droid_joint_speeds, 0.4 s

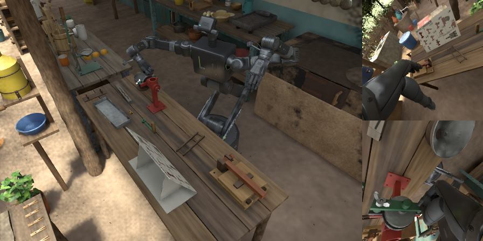R joints 88 82 -66 105 -51 93 -34, 402 -296 197, 21 92 -34, -47 -21 -86, 0, tips 21 44 80, 18 43 123, 6 44 75, -10 40 66, -22 39 60. L joints 41 114 7 101 114 -86 13, 351 455 397, 0 0 -100, -100 0 0, 96, tips 15 12 123, 21 -106 124, 4 -106 125, -13 -107 122, -28 -104 102. Torso joints 184. Base. Camera 1452 888 1171, -56 -49 -67, -62 78 -5

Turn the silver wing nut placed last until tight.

[0.02, 0.00, 0.04, -0.15, 0.01, 0.13, -0.07, 1.00, 0.000, 0.000, 0.000, -0.002, 0.012, 0.002, 0.000, 0.000, 0.000, 0.000, 0.000, 0.000, 0.000, 0.000, 0.000, 0.00, 0.00, 0.00, 0.00, 0.00, 0.00, 0.00, 0.00, 0.000, 0.000, 0.000, 0.000, 0.000, 0.000, 0.000, 0.000, 0.000, 0.000, 0.000, 0.000, 0.000, 0.000, 0.000, 0.000, 0.000, 0.000, 0.000]
